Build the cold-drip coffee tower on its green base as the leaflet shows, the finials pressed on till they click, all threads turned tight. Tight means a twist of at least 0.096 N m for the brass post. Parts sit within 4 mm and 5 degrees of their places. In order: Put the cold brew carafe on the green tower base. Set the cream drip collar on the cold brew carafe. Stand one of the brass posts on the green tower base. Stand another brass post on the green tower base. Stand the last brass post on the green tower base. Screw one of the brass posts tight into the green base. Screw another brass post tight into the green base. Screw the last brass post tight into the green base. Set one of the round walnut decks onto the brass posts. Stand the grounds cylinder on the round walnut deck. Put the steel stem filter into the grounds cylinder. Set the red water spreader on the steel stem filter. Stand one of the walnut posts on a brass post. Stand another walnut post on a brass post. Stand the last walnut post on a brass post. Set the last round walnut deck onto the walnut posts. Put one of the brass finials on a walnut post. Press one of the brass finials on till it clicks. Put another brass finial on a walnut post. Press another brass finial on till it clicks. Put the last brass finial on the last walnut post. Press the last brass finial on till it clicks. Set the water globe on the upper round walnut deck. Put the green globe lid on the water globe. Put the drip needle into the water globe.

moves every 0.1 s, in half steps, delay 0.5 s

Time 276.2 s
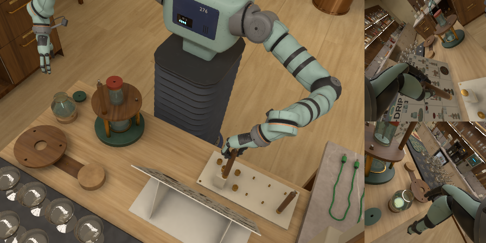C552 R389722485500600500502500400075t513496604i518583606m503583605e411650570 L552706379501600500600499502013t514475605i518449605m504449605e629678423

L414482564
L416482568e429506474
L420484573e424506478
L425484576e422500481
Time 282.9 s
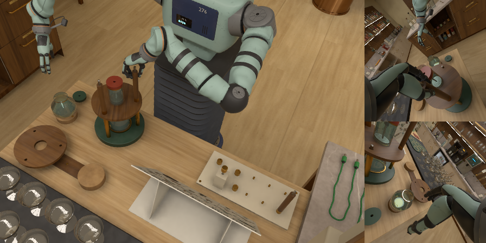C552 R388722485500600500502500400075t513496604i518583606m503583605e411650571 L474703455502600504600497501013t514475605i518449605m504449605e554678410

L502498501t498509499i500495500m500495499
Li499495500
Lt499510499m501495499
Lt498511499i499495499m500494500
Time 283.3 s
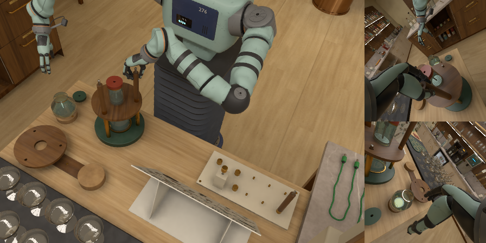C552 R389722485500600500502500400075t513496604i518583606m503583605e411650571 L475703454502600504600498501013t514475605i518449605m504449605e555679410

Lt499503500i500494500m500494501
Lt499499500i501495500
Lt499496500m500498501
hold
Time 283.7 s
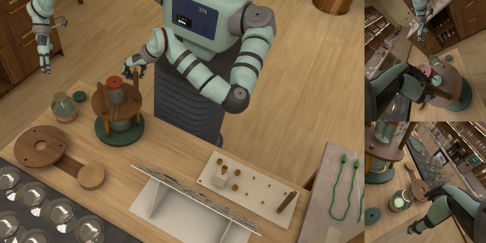C552 R388722485500600500502500400075t513496604i518583606m503583605e411650571 L475703454502600504600497501023t512481604i517446605m504445604e555679410

Lt500498500m500500501
hold
hold
L504466500t502503500i500496500m500496500
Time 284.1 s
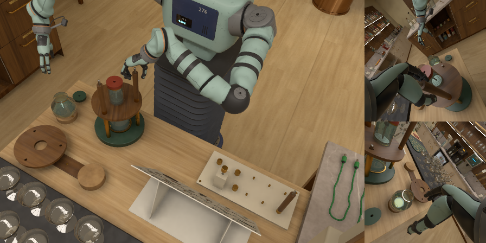C552 R389722485500600500502500400075t513496604i518583606m503583605e411650571 L475703454502600504600497501033t511485604i517440605m504439604e555679410

L504434500e489456495
L505422496e489446495
L510422488e501444491
L524440466e526462486
L539466442e551488483
L552492426e570512483
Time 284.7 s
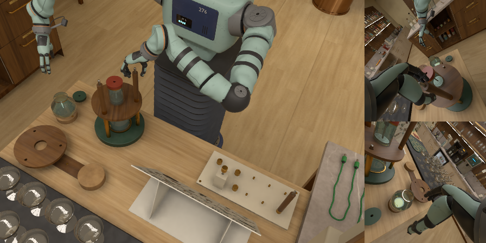C552 R389722485500600500502500400075t513496604i518583606m503583605e411650571 L475698454502600504600498501034t512484604i518438605m504437605e554676410

L559510419e580526487
L562520418498500499500e584534492
L563524419e582532498
L566524423e581528504
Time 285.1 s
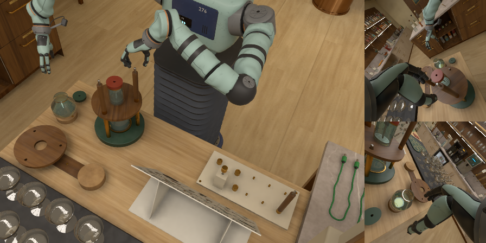C552 R388723485500600500502500400075t513496604i518583606m503583605e411650570 L478684448502600504600498501038t513486604i518435605m504435605e556666407

L567524424e582528509
L569524425497500501500e579524515
L572524428e576522518
L576526430e570518521
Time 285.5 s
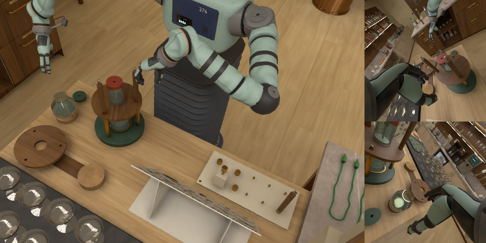C552 R389722485500600500502500400075t513496604i518583606m503583605e411650570 L490687430502600504600498501038t513486604i518435605m504435605e574671404

L575526434e566516523
L577524435
L580526437
L583526441
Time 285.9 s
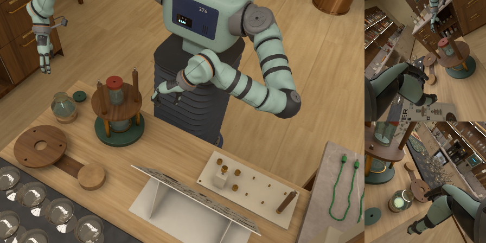C552 R389722485500600500502500400075t513496604i518583606m503583605e411650571 L505693413501600503600499501038t513486604i518435605m504435605e593677406

L583526444498500499500
L584526447e546512529
L587526449e540514530
L590526453498500499500
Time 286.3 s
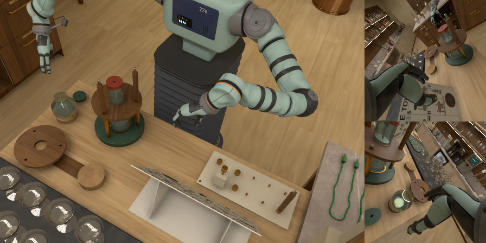C552 R389722485500600500502500400075t513496604i518583606m503583605e411650570 L522699397501600503600499501038t513486604i518435605m504435605e609680411

L590524456
L592526459498498499500
L593526462
L595526466498500499500
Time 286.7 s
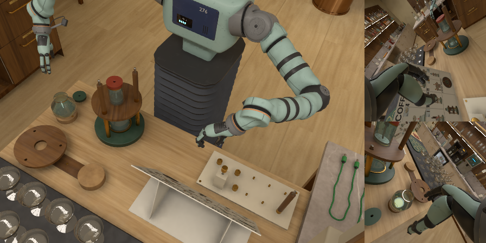C552 R389722485500600500502500400075t513496604i518583606m503583605e411650570 L540705385501600503600499501038t513486604i518435605m504435605e621682418

L595526470
L595526473
L597526474
L599526478498500499500e509508513
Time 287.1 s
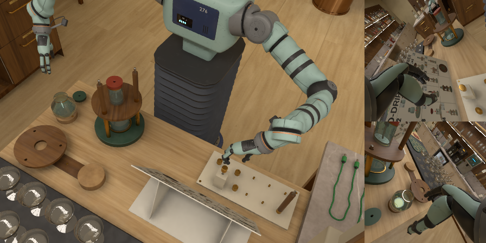C552 R389722485500600500502500400075t513496604i518583606m503583605e411650570 L561712374500600502600500502038t513486604i518435605m504435605e629683424

L599526483e505510508
L594526487
L587528489
L564534493
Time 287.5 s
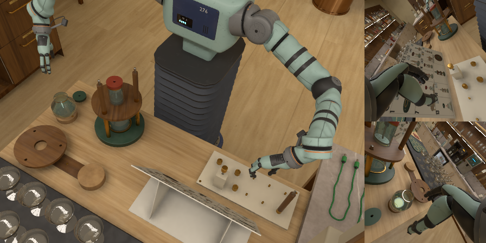C552 R389722485500600500502500400075t513496604i518583606m503583605e411650570 L582718367500600501600500501038t513486604i518435605m504435605e634683429

L537536498
L516522501
L503504502
hold
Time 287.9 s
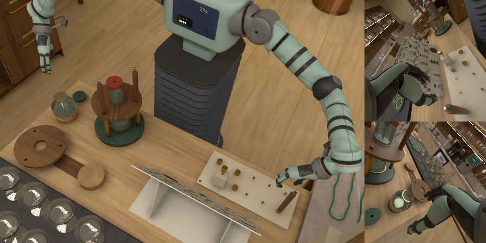C552 R389722485500600500502500400075t513496604i518583606m503583605e411650570 L604724363499600500600501501038t513486604i518435605m504435605e636684431

hold
hold
hold
L499498502
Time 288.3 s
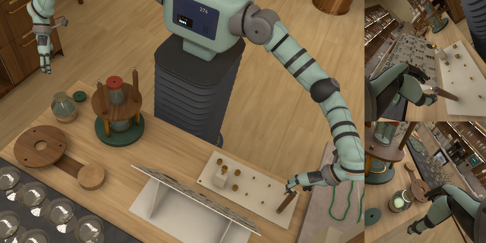C552 R389722485500600500502500400075t513496604i518583606m503583605e411650570 L611730362500600500600500501038t513486604i518435605m504435605e635686431

hold
L499496502
L499496502
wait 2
L499516502499500502500
L499534502
L499542502
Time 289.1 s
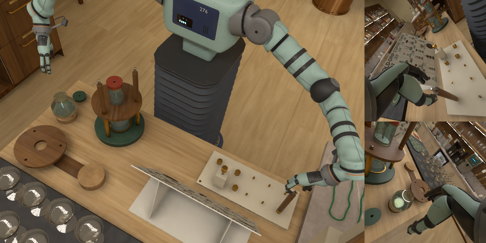C552 R389722485500600500502500400075t513496604i518583606m503583605e411650570 L611730362501600500600499501038t513486604i518435605m504435605e635686431

L499544502
L501538503
L501532503
L501516503
L501502503
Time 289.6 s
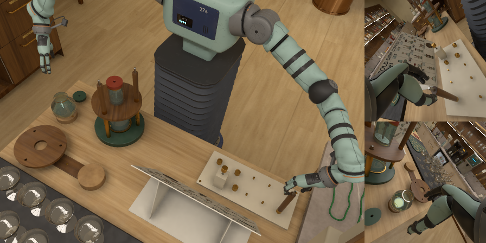C552 R389722485500600500502500400075t513496604i518583606m503583605e411650570 L611734362500600500600500502038t513486604i518435605m504435605e634688431

hold
hold
Lt501490501i501505501m499506501
Lt501491501m499505501
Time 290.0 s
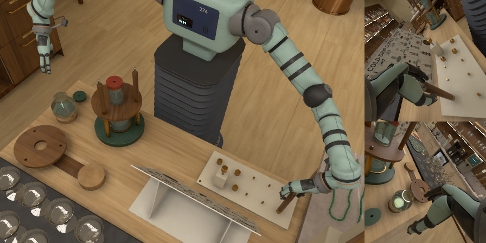C552 R389722485500600500502500400075t513496604i518583606m503583605e411650570 L611744362500600500600500501038t513486604i518435605m504435605e631693431

Lt501490501m500506501
Lt501493500i500507500m500507500
Li499507499m500507499
Li499507499m500507499
Li499505499
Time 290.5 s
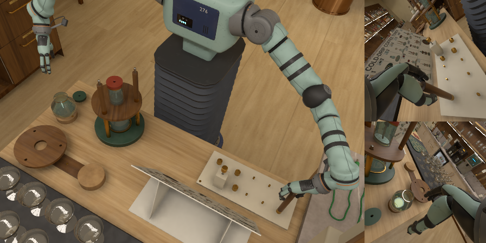C552 R389722485500600500502500400075t513496604i518583606m503583605e411650570 L611744362500600500600500501036t513484604i518436606m504436606e631693431

Lt500497499i500506499m501504499
Li500506499m501505498
Lt499496498i500506499m501506498
Lt499495499i499507499m500506498
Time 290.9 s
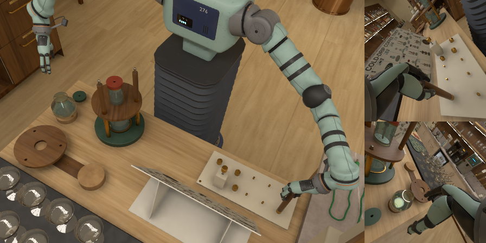C552 R389722485500600500502500400075t513496604i518583606m503583605e411650570 L611744362500600500600500501018t514474605i518444606m503444606e631693431

Lt499492498
L500492500t500489497
L499466502
L495438504
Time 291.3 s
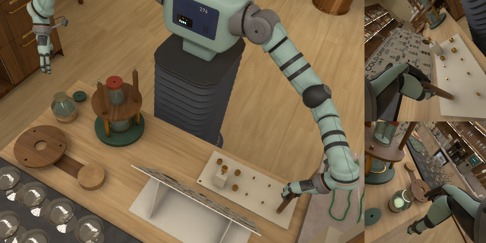C552 R389722485500600500502500400075t513496604i518583606m503583605e411650570 L611744362500600500600500501015t514475605i518448606m504448606e631693431

L481430507
L463434510500502500500
L436442514500506500500
L414448519499508502500
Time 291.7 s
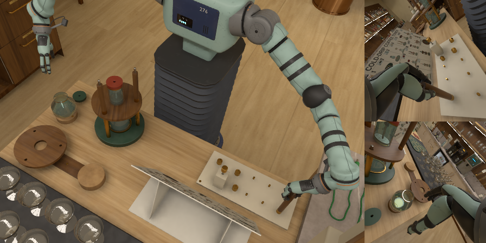C552 R389722485500600500502500400075t513496604i518583606m503583605e411650570 L611744362500600500600500501014t513476605i517450606m503450605e631693430

L405450522501506503500
L406452525501506503500
L407450526501508503500
L409450527501508503500
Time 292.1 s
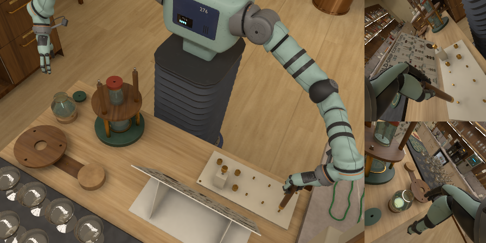C552 R389722485500600500502500400075t513496604i518583606m503583605e411650570 L606730363500600500600500501013t513476605i517450606m503450605e635687432

L410450530500508500500
L409450532500508500500
L406452535501508503500
L407456538501506503500
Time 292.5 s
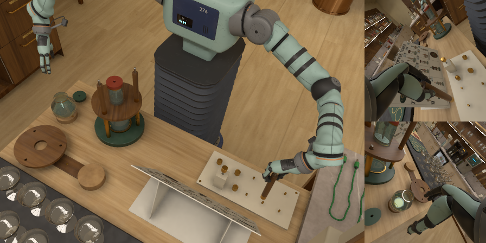C552 R389722485500600500502500400075t513496604i518583606m503583605e411650570 L586720367501600499600499496013t513476605i517450606m503450605e635684430

L409460539501508503500
L408464541501508503500e451504466
L407466545501508503500
L408466548499508502500
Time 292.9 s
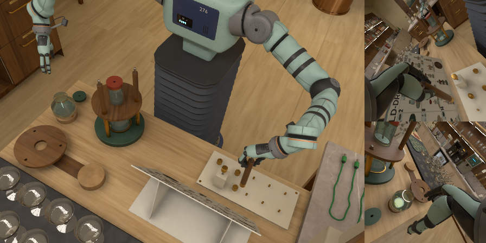C552 R389722485500600500502500400075t513496604i518583606m503583605e411650570 L566709373501600499599499490013t513476605i517450606m503450605e631681425

L408464551499508502500
L410464552501508503500
L413466554501508503500
L415466555499508502500e425494473
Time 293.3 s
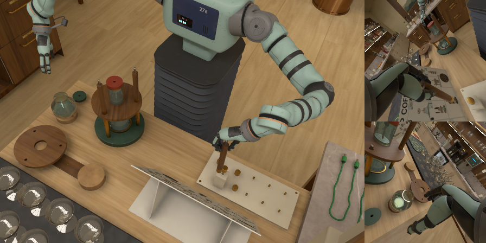C552 R389722485500600500502500400075t513496604i518583606m503583605e411650570 L545701382501600500599499484013t513476605i517450606m503450605e622679418

L416464558501508503500e421492475
L416466560501508503500e420488480
L420466563500508500500e417484485
L421464564500508500500
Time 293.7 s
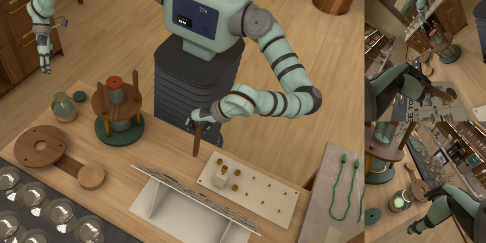C552 R389722485500600500502500400075t513496604i518583606m503583605e411650570 L525694393501600500598499478013t513476605i517450606m503450605e609678411

L422466566501508503500
L425468569501508503500
L427466570499508502500
L429466571499508502500
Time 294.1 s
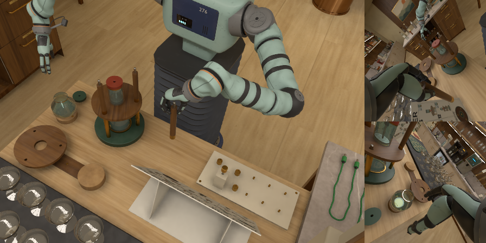C552 R389722485500600500502500400075t513496604i518583606m503583605e411650571 L506688406500600500596500472013t513476605i517450606m503450605e592675405

L429468574501506503500e413478518
L431468575501506503500e414480523
L434470577501508503500e415476529
L434474577501508503500
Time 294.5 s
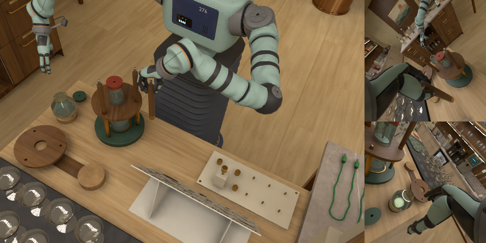C552 R388722485500600500502500400075t513496604i518583606m503583605e411650571 L488681420501600500594499466013t513476605i517450606m503450605e573669404

L435482580501508503500
L436492582499508502500
L439498580499506502500
L447506575501506503500
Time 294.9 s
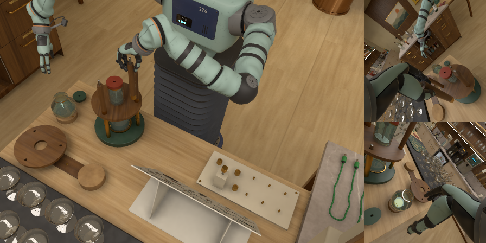C552 R388722485500600500502500400075t513496604i518583606m503583605e411650571 L471674437501600499592499461013t513476605i517450606m503450605e554663408

L463528555501504503500
L477550535501502503500
L488576523501502503500e488562516
L491590518e492572516
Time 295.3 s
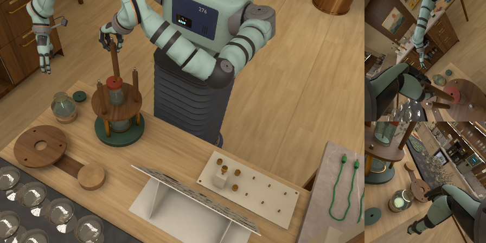C552 R388722485500600500502500400075t513496604i518583606m503583605e411650571 L456671454501600499590499456013t513476605i517450606m503450605e537657417

L494580513500502500500
L497560508
L501532506
hold
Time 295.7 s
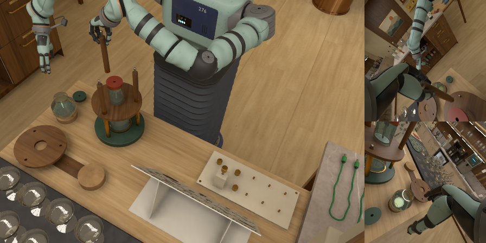C552 R388722485500600500502500400075t513496604i518583606m503583605e411650571 L447678467501600499588499453013t513476605i517450606m503450605e528660424

hold
hold
hold
hold
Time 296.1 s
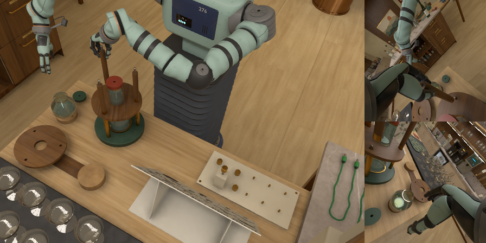C552 R388722485500600500502500400075t513496604i518583606m503583605e411650570 L445696470501600499587499452013t513476605i517450606m503450605e527673427

L506498499
hold
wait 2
L506500502508500503500
L509504501511500505500
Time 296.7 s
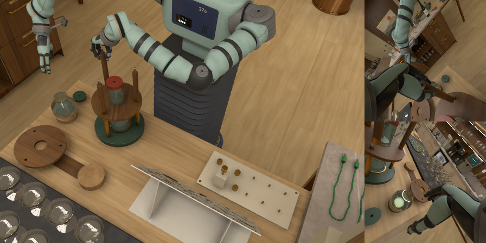C552 R388722485500600500502500400075t513496604i518583606m503583605e411650570 L445697470501600499587499452013t513476605i517450606m503450605e527673427

L509502501508500503500
hold
hold
hold
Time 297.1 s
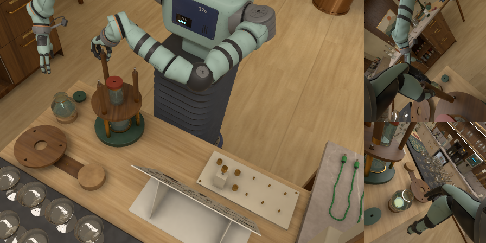C552 R388722485500600500502500400075t513496604i518583606m503583605e411650570 L445697470500600500587500452013t513476605i517450606m503450605e528674427

hold
L502498501
L502502501
L503506502
